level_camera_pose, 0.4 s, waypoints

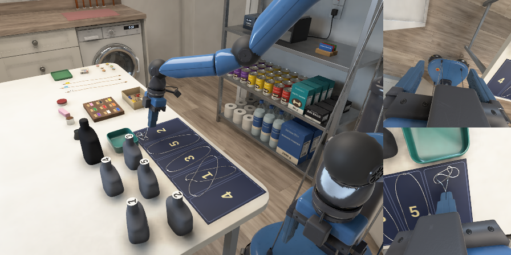R -151 602 956, -16 98 -10, -54 0 84, 0. L 226 470 307, 0 100 0, -65 0 76, 94. Base. Camera 651, 1 54 84, 100 -1 0
R462650489484598490446500584000 L557618327500600500435500576094 B500500500

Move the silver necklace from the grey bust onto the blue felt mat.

R475657497487599492446500584000 L557617327
